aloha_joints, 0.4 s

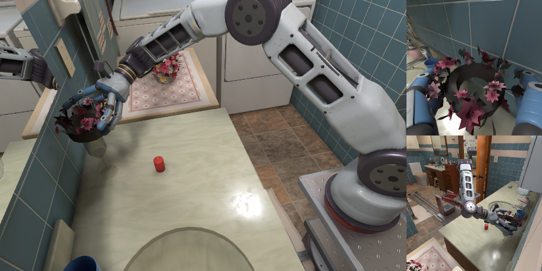R joints 43 48 73 74 76 -28, 984 -308 219, 69 63 -36, 68 -73 0, 126, tips 19 -75 145, 18 77 143, -18 78 144, -18 -57 147. Torso joints 313. Base. Camera 772 237 612, -13 -71 -69, -98 22 -3
[0.750, 0.835, 1.272, 1.284, 1.324, -0.486, 1.00, 0.019, -0.075, 0.145, 0.018, 0.077, 0.143, -0.018, 0.078, 0.144, -0.018, -0.057, 0.147, 0.313, 0.000, 0.000, 0.000]

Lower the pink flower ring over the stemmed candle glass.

[0.741, 0.870, 1.293, 1.302, 1.301, -0.540, 0.96, 0.018, -0.070, 0.147, 0.018, 0.070, 0.146, -0.018, 0.067, 0.147, -0.018, -0.040, 0.148, 0.313, 0.000, 0.000, 0.000]
